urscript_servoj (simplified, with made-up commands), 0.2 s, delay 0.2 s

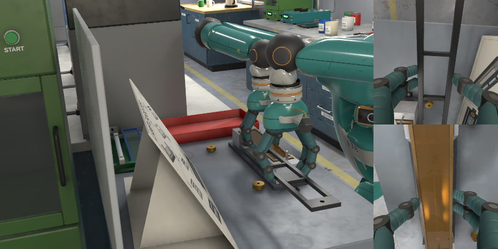R joints 126 73 -80 132 105 -84 105, 383 -144 885, 0 0 -100, 94 -33 0, 50, tips 0 -34 146, 12 34 147, -12 34 147. L joints 129 55 -79 82 -75 96 38, 569 116 944, -1 1 -100, 94 -33 -1, 50, tips 0 33 145, 12 -34 146, -12 -34 146. Torso joints 351. Base. Camera 1183 711 1334, -52 -79 -32, -83 56 -6
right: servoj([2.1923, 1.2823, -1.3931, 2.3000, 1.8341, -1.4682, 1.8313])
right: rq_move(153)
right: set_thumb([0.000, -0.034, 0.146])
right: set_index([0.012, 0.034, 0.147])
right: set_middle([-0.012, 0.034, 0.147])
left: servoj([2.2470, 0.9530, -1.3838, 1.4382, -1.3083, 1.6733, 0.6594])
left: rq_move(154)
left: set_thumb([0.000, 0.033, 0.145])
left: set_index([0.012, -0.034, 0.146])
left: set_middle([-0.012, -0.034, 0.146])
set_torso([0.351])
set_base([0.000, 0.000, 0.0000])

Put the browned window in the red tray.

right: servoj([2.2128, 1.2876, -1.3758, 2.2908, 1.8663, -1.4886, 1.8246])
right: rq_move(187)
right: set_thumb([0.000, -0.016, 0.141])
right: set_index([0.012, 0.018, 0.144])
right: set_middle([-0.012, 0.020, 0.144])
left: rq_move(184)
left: set_thumb([0.000, 0.005, 0.136])
left: set_index([0.012, -0.011, 0.140])
left: set_middle([-0.012, -0.011, 0.140])
set_base([0.000, 0.000, -0.0002])
